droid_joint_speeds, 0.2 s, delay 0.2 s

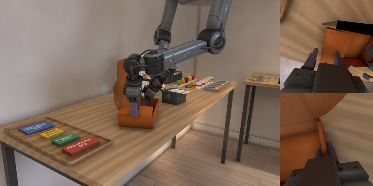R joints 11 13 -88 72 40 -69 75, 292 -62 23, 41 -24 -88, -44 -90 4, 15. L joints 0 -7 12 80 -38 -85 1, 391 181 92, -9 -19 -98, -41 -89 21, 55. Torso joints 730. Base. Camera 612 1085 402, -25 -94 -24, -97 25 2

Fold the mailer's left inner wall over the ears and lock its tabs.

[0.00, 0.00, 0.00, 0.00, 0.00, 0.00, 0.00, 0.90, -0.05, 0.01, -0.14, 0.01, 0.06, 0.05, 0.07, 0.42, 0.000, 0.000, 0.000, 0.00]
